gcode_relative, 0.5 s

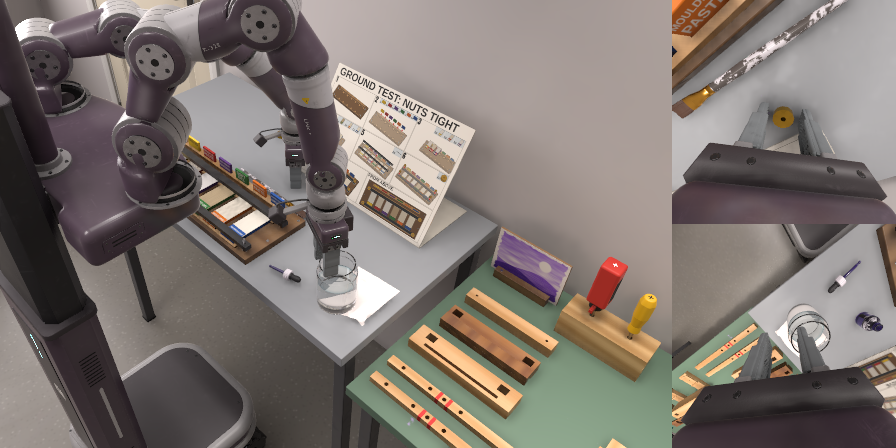R 242 -410 999, 0 0 -100, 43 90 0, 37. L 513 -30 836, -1 0 -100, 68 74 0, 43. Base. Camera -330 -969 1828, 54 50 -68, 70 -72 2

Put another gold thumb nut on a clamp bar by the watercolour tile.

T2 G91 G1 X0.4 Y-0.6 Z0.3 A0.0 B0.0 C-0.2 S0.0
